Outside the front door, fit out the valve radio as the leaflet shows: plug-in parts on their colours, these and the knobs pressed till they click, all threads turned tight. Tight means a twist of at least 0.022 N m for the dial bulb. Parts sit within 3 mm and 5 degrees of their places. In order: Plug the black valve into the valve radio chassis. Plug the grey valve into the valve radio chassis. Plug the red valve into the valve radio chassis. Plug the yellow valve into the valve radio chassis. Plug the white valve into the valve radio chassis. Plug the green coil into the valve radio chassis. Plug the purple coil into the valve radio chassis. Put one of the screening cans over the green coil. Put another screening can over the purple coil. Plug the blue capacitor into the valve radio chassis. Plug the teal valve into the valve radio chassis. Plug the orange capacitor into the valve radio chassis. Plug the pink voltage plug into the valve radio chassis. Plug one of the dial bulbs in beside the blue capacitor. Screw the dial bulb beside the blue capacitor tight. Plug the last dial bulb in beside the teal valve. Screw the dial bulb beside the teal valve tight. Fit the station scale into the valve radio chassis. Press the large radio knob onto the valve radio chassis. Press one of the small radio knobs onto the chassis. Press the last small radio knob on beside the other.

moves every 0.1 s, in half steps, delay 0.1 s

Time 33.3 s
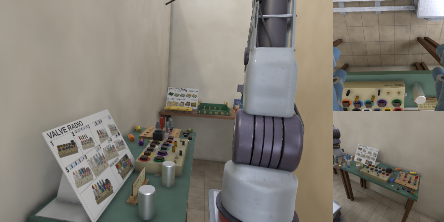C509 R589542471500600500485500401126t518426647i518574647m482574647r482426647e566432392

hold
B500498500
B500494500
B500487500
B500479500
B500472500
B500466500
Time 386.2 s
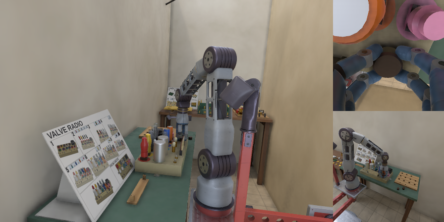C509 R526592549501600500489500599016t522485644i518517644m482515644r482482644e554485470

Rt498487502i500511502m500513502r500490502
R500502500500500500500t498488502i500512503m500514503r500489503
Rt497493501
R500498500t498499500i500502500m500502500r500498500
R500482500i500499500
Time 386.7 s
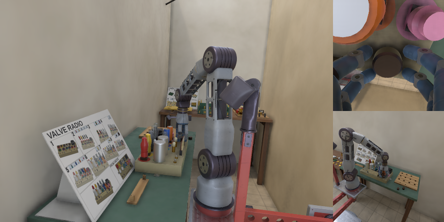C509 R526592549501600500489500599043t518471647i518529647m482529647r482471647e554485470

R500464500
R500444500t501501500i500499500m500499500r500501500
R500432500
R500436500
R500452500
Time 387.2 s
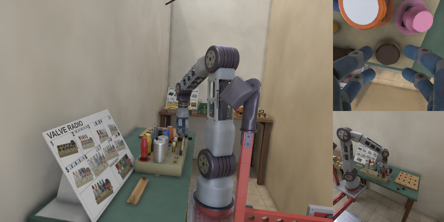C509 R526580549501600501489499599040t519472647i518528647m482528647r482472647e556485465

R500474500
hold
hold
hold
B500498500
B500489500
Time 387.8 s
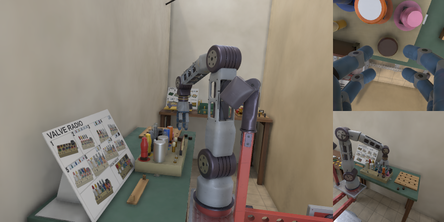C509 R526575549501600501489500599039t519472647i518528647m482527647r482473647e557485464

B499475500
B499461500
B500449500
B500441500
B500436500
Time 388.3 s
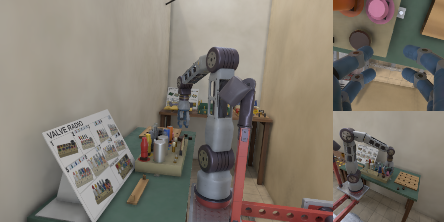C509 R529575569501600501489500599039t519472647i518528647m482527647r482473647e560485484

B500434500
B499434501
B499438501
B500445500
B500455500
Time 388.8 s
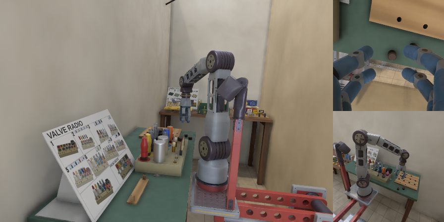C509 R534575601501600500489500599039t519472647i518528647m482527647r482473647e565485516

B500466500
B500480500
hold
hold
hold
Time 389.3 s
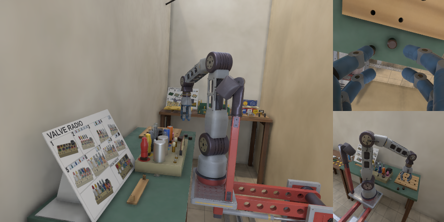C509 R535575610501600500489500599039t519472647i518528647m482527647r482473647e566485525

hold
hold
R504516505500492500500t500501500i500498500m500498500r500502500
R510536508500482500500t500505499i500493499m500493499r500507499
R515556513500468500500t500501500i500499500m500499500r500501500
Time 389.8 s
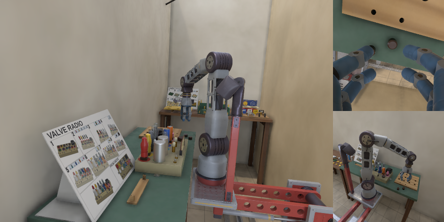C509 R536579611501600500483500599036t519474646i518526647m482525646r482475647e566485527

R518566516500456500500m500501500r500499500
R522574519498450501500
R522572519498450501500
R517562514501460502500
R513546509503472501500
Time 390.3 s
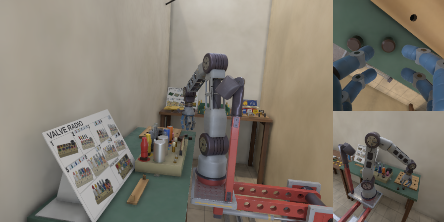C509 R541596615500600500446500584036t519474647i518526647m482526646r482474647e563486537

R507524506
R503508503500496500500
R500500500
hold
R500502500
R500514500
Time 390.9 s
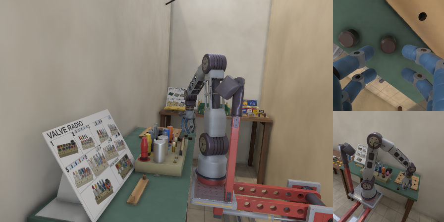C509 R542599616500600500441500581036t519474647i518526647m482526646r482474647e563486539

R498526501
R498530501
R498526501t500502500i500498500m500499500r500502500
R500518500t500505500i500495500m500495500r500505500
R500510500t500508500i500491500m500492500r500509500
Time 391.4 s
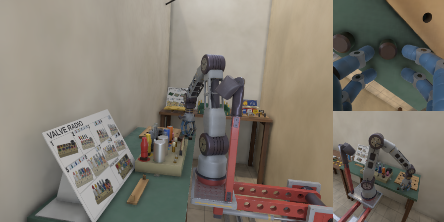C509 R542605616500600500441500581035t519475647i518526647m482526646r482475647e562487543

Rt500510500i500489500m500489500r500511500
Rt500510500i500489500m500489500r500511500
Rt500511495i500484493m500485494r500515493
Rt500525486i500463478m500468480r500533480
Rt499536475i500450460m500458465r500542465
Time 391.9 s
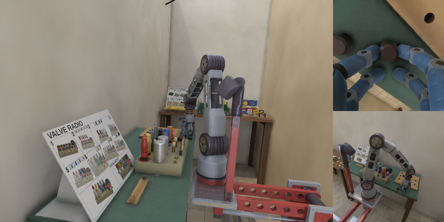C509 R542606616500600500441500581019t519483647i518518647m482509644r482492643e562487543

Rt499537476i500451462m500465471r500535471
Rt500536476i500451461m500465472r500535472
Ri500450460r500535472
hold
hold
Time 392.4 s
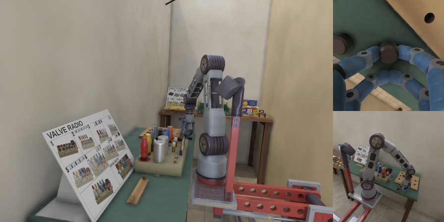C509 R542606616500600500441500581017t519484645i518517646m482505640r482496640e562487543

R500478500
R497456497
R483442488
R464442475
R439444453
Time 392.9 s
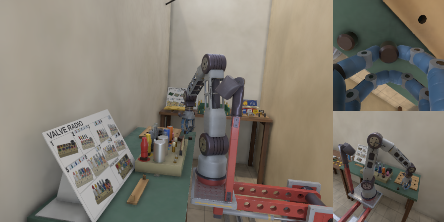C509 R540597614500600500441500581016t519484645i518517646m482505640r482496640e563486536

R417448435
R405452423
R404458417
R410458410
R420458403498498501500
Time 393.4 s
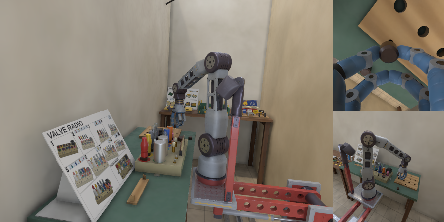C509 R518585596501600501441500581016t519484645i518517646m482505640r482496640e567485523

R433456394498492501500
R445458391498482501500
R458458394498460501500
R466462399498440501500
R476466405498430501500
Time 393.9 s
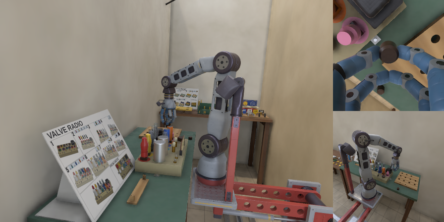C509 R504574570501600501427500568016t519484645i518517646m482505640r482496640e578485515

R481468412496428500500
R486470418496426500500
R487472420498426501500
R489472424498426501500
R490474425498428501500
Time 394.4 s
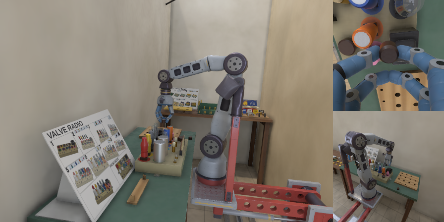C509 R500566548500600501401500511016t519484645i518517646m482505640r482496640e587487515

R489474428497428499500
R491474429497428499500
R492476431497428499500
R495476432498428501500
R495476432498428501500
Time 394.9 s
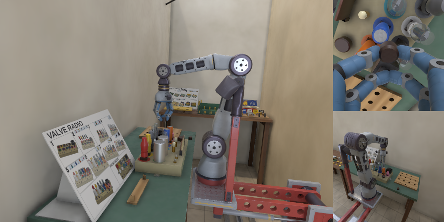C509 R498559530501600501414501449016t519484645i518517646m482505640r482496640e591487520

R499474432498428501500
R502474433497428499500
R505474434497428499500
R507474435499428498500
R513474437498428501500
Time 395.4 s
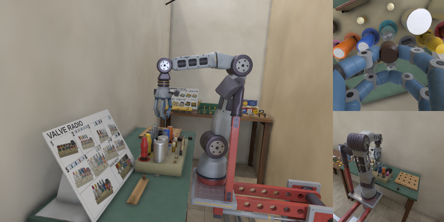C509 R498553512501600500462501407016t519484645i518517646m482505640r482496640e591487526

R515474438498428501500
R522472439497430499500
R527472439499430498500
R532474441498428501500
R539482442498428501500
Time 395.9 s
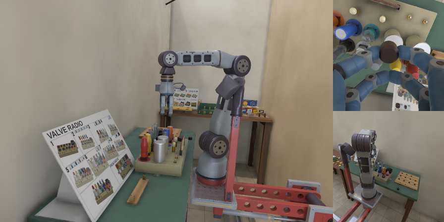C509 R504545497500600501525501403016t519484645i518517646m482505640r482496640e591488532

R542496443499428498500
R540520448499428498500
R534544455499430498500
R529564467497430499500
R520576476497428499500
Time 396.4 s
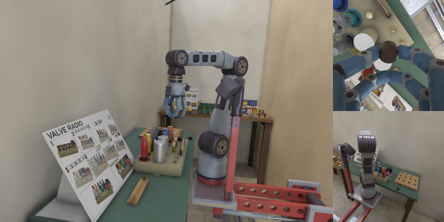C509 R514550484500600501578500437016t519484645i518517646m482505640r482496640e590488538

R515584484497428499500
R510590489500430500500
R508592494500434500500
R503590497498440501500
R502572499498458501500
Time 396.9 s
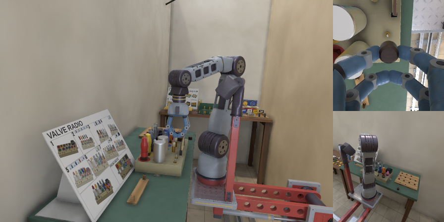C509 R517572480501600501600499494016t519484645i518517646m482505640r482496640e586488538

R502552499498476501500
R500526500498490501500
hold
R500500500500500500500
hold
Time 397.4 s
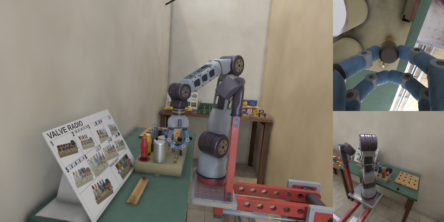C509 R517582480501600500599500510016t519484645i518517646m482505640r482496640e585487536

R500502500
R501512502
R501524502501500497500
R501530502t499535478i501450459
R501530502
R501522502
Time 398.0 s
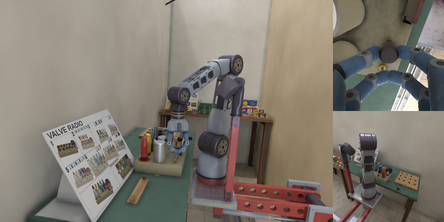C509 R517587480502600500599498510016t518484645i518517646m482505640r482496640e583487535

R500516500
R500510500
R500510500
R500510500
R500510500
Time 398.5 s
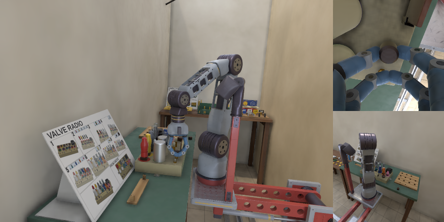C509 R517590480502600500599498510016t518484645i518517646m482505640r482496640e582486534

R500506500
hold
hold
R500506500
R500512500
R500514500
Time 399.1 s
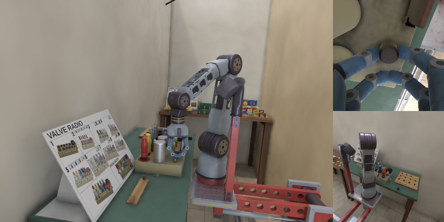C509 R517592480502600500599498510016t518484645i518517646m482505640r482496640e581486533

R501514502
R501520502
R500522500
R501520502t501535477i500450462
hold
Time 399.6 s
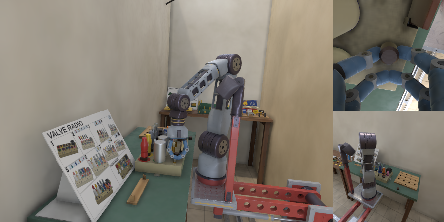C509 R517593480501600501599499510016t518485644i518518644m482505640r482496640e580486532

hold
R501512502
R501504502
R501496502
R501492502
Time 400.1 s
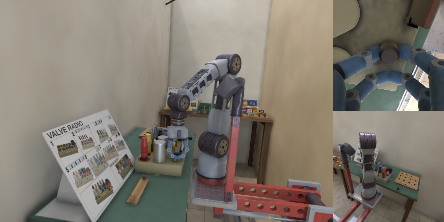C509 R517593480501600501599498511016t519485644i518518645m482505640r482496640e580486532

R501492502
hold
hold
R501496502t500520490i500470485m500480488r500520488
R500498500t499500500i500499500m500499500r500501500
R500498500502500499500t500499500i500500501m500500501r500500501
